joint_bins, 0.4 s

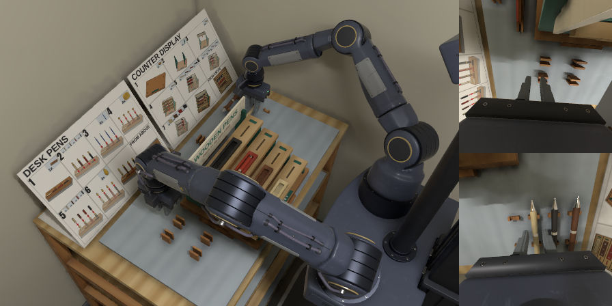R joints 20 58 22 67 -44 62 -76, 599 -287 866, 0 0 -100, 100 0 0, 28. L joints 7 46 8 75 -29 62 -77, 574 247 944, 0 0 -100, -100 0 0, 18. Torso joints 554. Base. Camera 67 712 2058, 32 -52 -79, -84 -54 1

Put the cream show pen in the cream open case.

128 130 127 128 128 126 129 0 128 128 128 128 128 128 128 43 128 128 128 128
